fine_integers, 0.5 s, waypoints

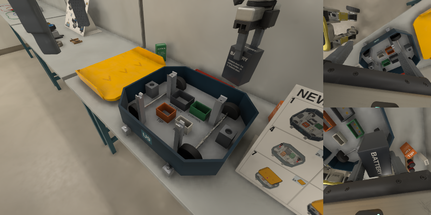R 558 -258 283, -10 -5 -99, 50 -87 0, 56. L 381 149 406, 0 0 -100, 100 0 0, 110. Base. Head 0 45. Camera 122 -2 485, 71 0 -71, 0 -100 0
55805,-25760,28333,30058,8088,-1653,5583,38066,14852,40607,22195,22205,23,11000,0,0,0,-20,7838

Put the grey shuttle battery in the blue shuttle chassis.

55851,-25399,28534,30033,8096,-1654,4000,37967,15062,40608,22181,22195,7,11000,3,6,2253,-12,7817
